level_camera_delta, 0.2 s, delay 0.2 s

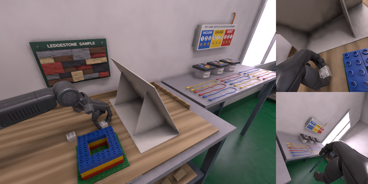R 385 65 261, 20 85 48, 33 -52 79, 50, tips 15 15 124, 24 80 126, 6 80 125, -10 40 66, -21 39 60. L -162 390 419, 0 100 0, -65 0 -76, 30, tips 15 -21 125, 24 -65 126, 7 -66 126, -10 -41 66, -21 -39 59. Base. Camera 426, 0 48 88, 100 1 0

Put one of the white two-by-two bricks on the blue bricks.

R500500500500500500501t500500500i500500500m500501501r500500500l500500500 L492427472500513500482t502481495i498509497m499507497r500500495l501499496
